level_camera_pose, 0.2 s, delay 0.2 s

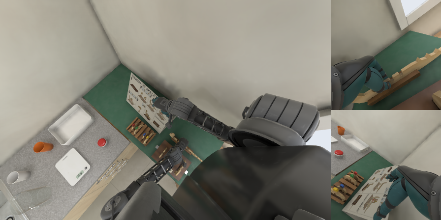R -23 640 206, 0 100 0, -77 0 64, 96, tips 15 -12 123, 21 106 124, 4 106 125, -13 107 122. L 129 932 28, 0 100 0, -64 0 -77, 0, tips 15 -38 124, 17 -57 126, 6 -44 67, -10 -40 59. Base. Camera 977, 0 95 31, 100 0 0
R494660302500600500423500564096t500500500i500500500m500500500r500500500 L532733257500600500436500423000t500500500i500500500m500500500r500500500 B500500500

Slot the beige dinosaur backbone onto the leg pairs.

L531719255501600501437501422000t500492497i501509497m500500496r500498497
